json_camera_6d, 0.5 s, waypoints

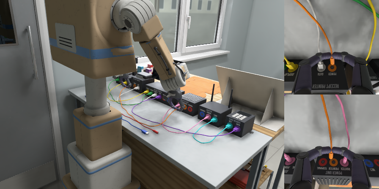R 200 91 1252, 19 85 49, -63 -28 73, 0, tips 0 -9 130, 0 8 130. L -113 -48 1591, 17 84 51, -68 -28 68, 1, tips 0 9 129, 0 -8 130. Base. Camera 1373, 2 -93 -36
{"right": {"position": [0.200, 0.091, 1.252], "rotation": [-0.756, 0.443, -0.482, -0.628, -0.283, 0.725], "gripper": 0.000, "thumb": [0.000, -0.009, 0.130], "index": [0.000, 0.008, 0.130]}, "left": {"position": [-0.113, -0.048, 1.591], "rotation": [-0.714, 0.461, -0.527, -0.681, -0.279, 0.677], "gripper": 0.001, "thumb": [0.000, 0.009, 0.129], "index": [0.000, -0.008, 0.130]}, "base": [0.000, 0.000, 0.000]}

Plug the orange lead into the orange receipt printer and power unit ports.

{"right": {"position": [0.207, 0.096, 1.267], "rotation": [-0.738, 0.453, -0.500, -0.651, -0.283, 0.704], "gripper": 0.000, "thumb": [0.000, -0.007, 0.129], "index": [0.000, 0.003, 0.128]}, "left": {"position": [-0.103, -0.041, 1.602], "rotation": [-0.736, 0.451, -0.504, -0.655, -0.287, 0.699], "gripper": 0.000, "thumb": [0.000, 0.005, 0.127], "index": [0.000, 0.000, 0.125]}, "base": [0.000, 0.000, 0.000]}
